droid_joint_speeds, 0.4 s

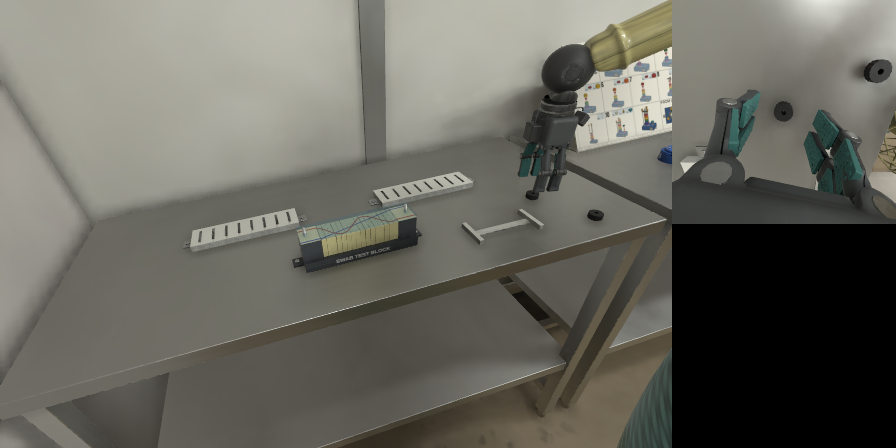R joints 128 47 41 118 -74 -63 -17, 649 -248 57, -1 1 -100, -96 29 1, 66. Torso joints 604. Base. Camera 95 359 457, 80 -17 -57, -27 -96 -10

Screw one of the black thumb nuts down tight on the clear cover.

[-0.01, -0.01, -0.01, 0.00, -0.01, 0.02, 0.00, 0.41, -0.001, 0.000, 0.000, 0.000]
